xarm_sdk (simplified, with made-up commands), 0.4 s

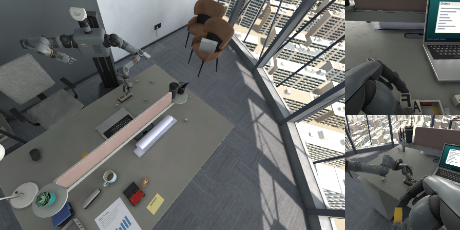R 372 -121 380, -57 24 -79, 56 82 -15, 11, tips 17 27 123, 25 66 125, 6 45 64, -14 43 57. L 539 281 83, 37 -46 -81, -62 -77 15, 12, tips 17 -26 123, 25 -64 125, 6 -45 64, -13 -42 57. Base. Camera 1590 454 1358, -48 18 -86, 19 98 10
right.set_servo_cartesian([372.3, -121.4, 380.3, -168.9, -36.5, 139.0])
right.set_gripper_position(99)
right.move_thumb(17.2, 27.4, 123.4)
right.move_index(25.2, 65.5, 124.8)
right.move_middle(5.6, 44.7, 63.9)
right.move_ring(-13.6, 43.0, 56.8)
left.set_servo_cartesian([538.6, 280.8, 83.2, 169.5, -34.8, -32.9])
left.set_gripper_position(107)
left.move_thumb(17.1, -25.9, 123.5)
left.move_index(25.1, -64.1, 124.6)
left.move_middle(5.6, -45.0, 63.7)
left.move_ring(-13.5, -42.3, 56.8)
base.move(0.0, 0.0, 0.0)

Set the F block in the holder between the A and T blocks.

right.set_servo_cartesian([372.3, -121.3, 380.6, -168.9, -36.5, 139.0])
right.set_gripper_position(0)
right.move_thumb(20.1, 43.3, 118.9)
right.move_index(24.1, 50.5, 119.7)
right.move_ring(-13.5, 43.0, 56.8)
left.set_servo_cartesian([537.8, 282.3, 63.8, 169.4, -34.9, -33.0])
left.set_gripper_position(0)
left.move_thumb(20.5, -42.1, 119.3)
left.move_index(24.1, -49.2, 119.7)
left.move_middle(5.6, -45.1, 63.6)
left.move_ring(-13.3, -41.5, 57.5)
base.move(0.2, 0.0, 0.0)
